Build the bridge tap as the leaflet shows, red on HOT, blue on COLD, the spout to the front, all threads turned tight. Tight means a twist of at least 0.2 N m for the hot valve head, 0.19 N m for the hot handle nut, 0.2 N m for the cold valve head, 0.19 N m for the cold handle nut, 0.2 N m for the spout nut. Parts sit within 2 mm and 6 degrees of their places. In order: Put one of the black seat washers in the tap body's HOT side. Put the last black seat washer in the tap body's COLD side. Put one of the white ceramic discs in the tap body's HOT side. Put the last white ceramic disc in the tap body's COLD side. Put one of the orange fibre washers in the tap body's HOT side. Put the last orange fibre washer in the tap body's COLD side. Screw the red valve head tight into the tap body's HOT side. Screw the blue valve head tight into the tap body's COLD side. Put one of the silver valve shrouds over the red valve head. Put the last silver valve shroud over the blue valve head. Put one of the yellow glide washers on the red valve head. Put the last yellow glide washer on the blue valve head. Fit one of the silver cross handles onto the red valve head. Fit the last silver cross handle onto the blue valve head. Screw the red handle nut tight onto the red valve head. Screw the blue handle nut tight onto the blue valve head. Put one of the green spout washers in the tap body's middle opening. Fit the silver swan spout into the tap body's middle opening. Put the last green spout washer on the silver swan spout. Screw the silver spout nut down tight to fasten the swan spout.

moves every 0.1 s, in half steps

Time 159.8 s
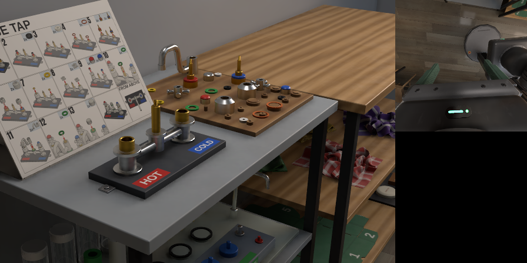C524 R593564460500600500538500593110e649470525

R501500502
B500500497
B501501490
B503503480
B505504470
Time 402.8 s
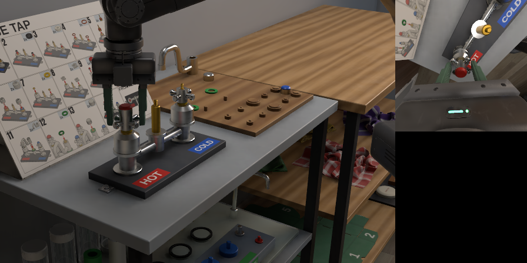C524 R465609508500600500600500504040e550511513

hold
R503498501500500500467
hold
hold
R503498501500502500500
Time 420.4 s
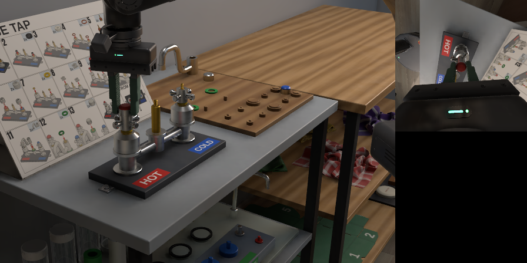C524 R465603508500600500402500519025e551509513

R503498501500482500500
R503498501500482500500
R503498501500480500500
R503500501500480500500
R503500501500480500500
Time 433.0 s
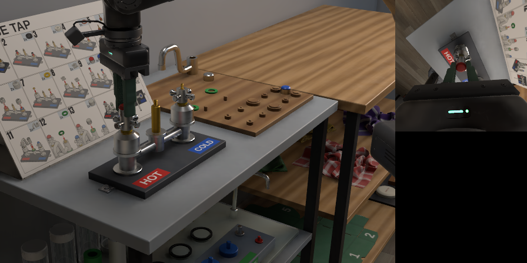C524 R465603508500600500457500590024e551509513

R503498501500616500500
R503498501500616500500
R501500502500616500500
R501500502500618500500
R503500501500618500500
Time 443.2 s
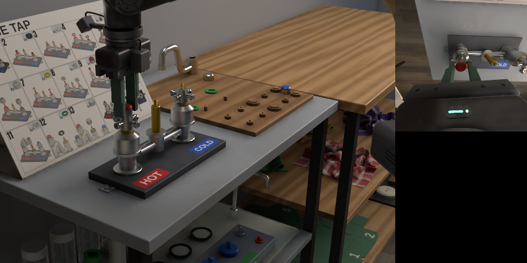C524 R466603508500600500546499589031e551509513

hold
R501500502
R501500502500508500500
R501500502500550500500
R503500501500596500500
R503500501498616501500
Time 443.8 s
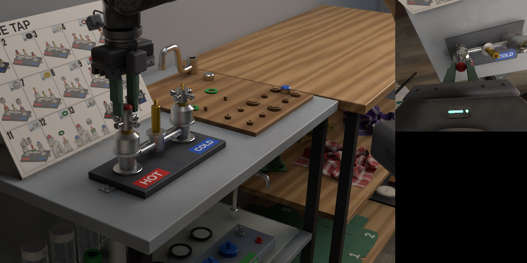C524 R465604508500600500574499567025e551509513

R503498501500620500500
R501498504500622500500
R503498501500622500500
R503498501500620500500
R503498501500612500500
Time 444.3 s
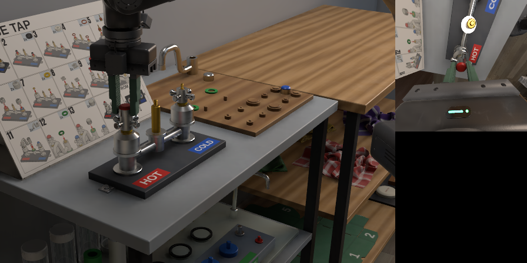C524 R465604508500600500593500463025e551509513

R503498501500572500500
hold
R503498501500506500500
hold
R503498501500510500500
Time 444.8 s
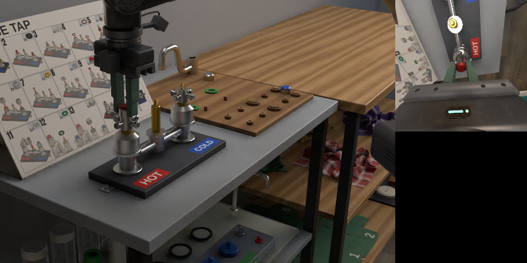C524 R465604508500600500577500436024e551509513

R503498501500550500500
R502500499500584500500
R502500499500564500500
R503500501500526500500
hold
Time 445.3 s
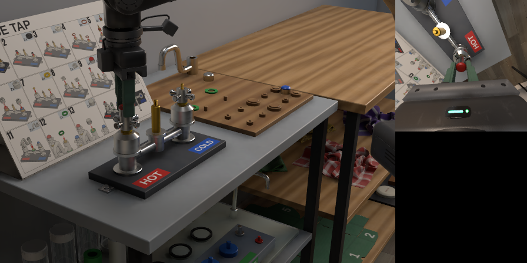C524 R465604508500600500542500409024e551509513

hold
R503498501500500500510
R503498501500500500507
hold
hold
R501494502
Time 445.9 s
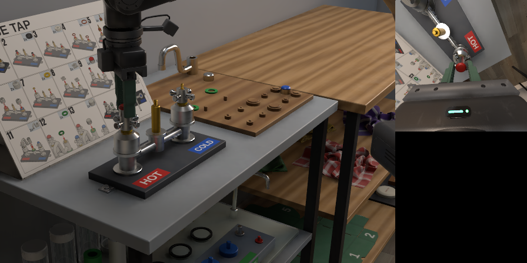C524 R466603508500600500542500409031e551509513

R503470503
R509444510
R527432532498494501500
R545438557498484501500
R563468581499468503500
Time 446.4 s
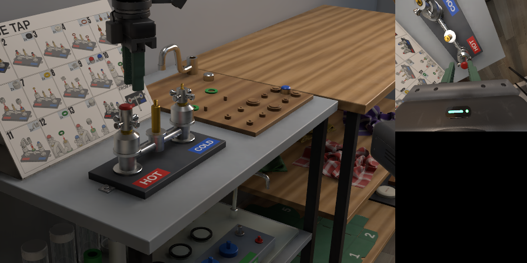C524 R471591515500600499547500412031e558500517

R575500594501454502500
R579518599500448500500
R579522599498446501500
R581524598498444501500
R581524598499444503505
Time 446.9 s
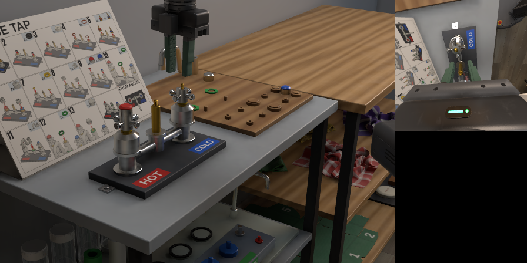C524 R491594541499600498582500443031e571489530

R580524596498444501500
R581524598498444501500
R579524599498444501500
R578524597498444501500
R578524597497444499500
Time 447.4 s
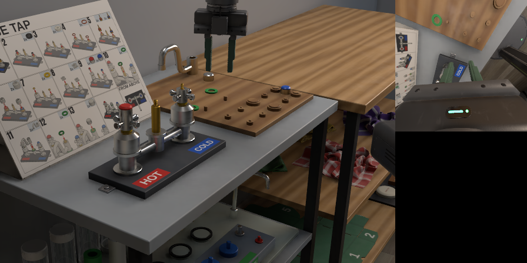C524 R513601568499600494600500493036e579484543

R580524596497444499500
R581524598497444499500
R581524598499444498500
R578524597499444498500
R578524597499444498500
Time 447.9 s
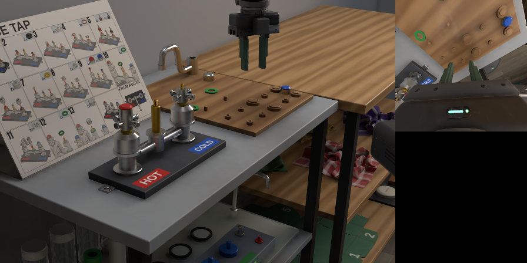C524 R534608595504600492590500544036e583485557

R580524596499446498500
R580526596499446498500
R575538592499450498500
R567552582499458498500
R547560557501474497500
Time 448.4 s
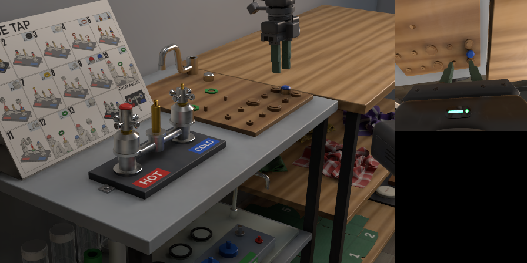C524 R553617618508599493563501577036e584490574

R524556530502490499500
R509534510
R503510501
hold
hold
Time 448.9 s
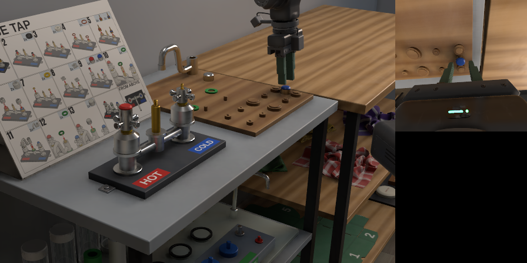C524 R557626624509599494557500582036e581494579

hold
hold
R501498496
hold
hold
R503498497
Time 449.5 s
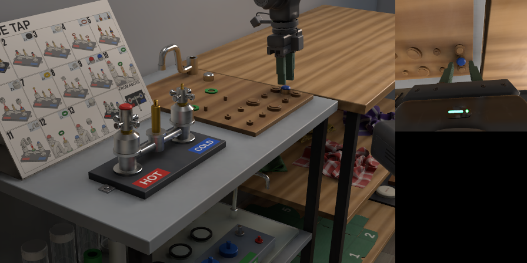C524 R557626624509599494557500582036e581494579

hold
hold
R502514499500498500500
R502528499
R502530499
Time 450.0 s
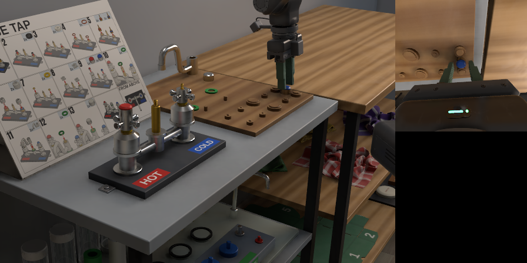C524 R557630624509599494556500583036e580496580

R502522499
R501514497
R501508497
hold
R502500499
R502500499500500500464
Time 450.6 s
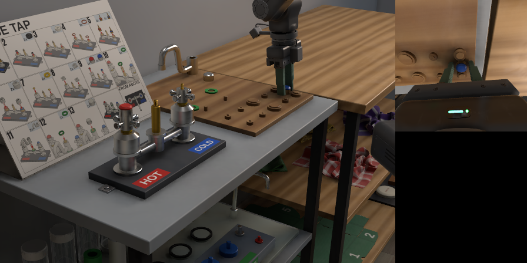C524 R557634624509599494556500583036e578498582

hold
hold
hold
hold
hold
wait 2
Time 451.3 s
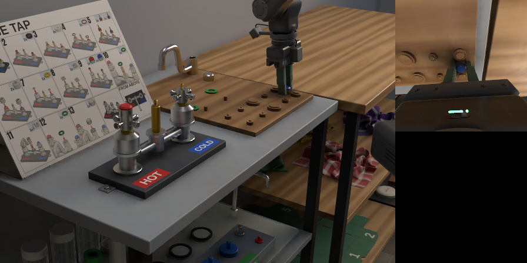C524 R557634624509599494556500583024e578499582

R502490499
R501482497
R497470490500498500500
R487458479500496500500
R469452460500490500500
